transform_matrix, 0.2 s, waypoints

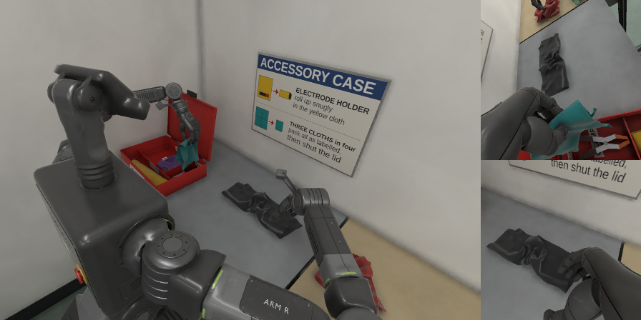R 435 -211 983, -18 48 -86, 98 11 -14, 60, tips 15 9 125, 21 84 125, 4 84 125, -13 85 122, -27 87 110. L 456 309 1037, -5 22 -97, -25 94 23, 0, tips 15 -47 121, 21 -60 124, 4 -60 124, -12 -58 122, -28 -60 109. Base. Camera -89 -469 1559, 64 53 -55, 67 -74 5
right matrix: -0.029 0.983 -0.179 0.435 0.869 0.113 0.481 -0.211 0.493 -0.142 -0.858 0.983; gripper: 0.060; thumb: 0.015 0.009 0.125; index: 0.021 0.084 0.125; middle: 0.004 0.084 0.125; ring: -0.013 0.085 0.122; little: -0.027 0.087 0.110
left matrix: -0.967 -0.250 -0.054 0.456 -0.256 0.942 0.220 0.309 -0.004 0.226 -0.974 1.037; gripper: 0.000; thumb: 0.015 -0.047 0.121; index: 0.021 -0.060 0.124; middle: 0.004 -0.060 0.124; ring: -0.012 -0.058 0.122; little: -0.028 -0.060 0.109
base: 0.000 0.000 0.000

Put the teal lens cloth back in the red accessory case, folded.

right matrix: -0.028 0.983 -0.180 0.435 0.869 0.113 0.481 -0.211 0.494 -0.143 -0.858 0.983; thumb: 0.015 0.010 0.125; middle: 0.004 0.085 0.125
left matrix: -0.989 -0.143 -0.032 0.453 -0.146 0.959 0.242 0.332 -0.004 0.244 -0.970 1.037; thumb: 0.017 -0.057 0.116; index: 0.021 -0.051 0.121; middle: 0.004 -0.058 0.123
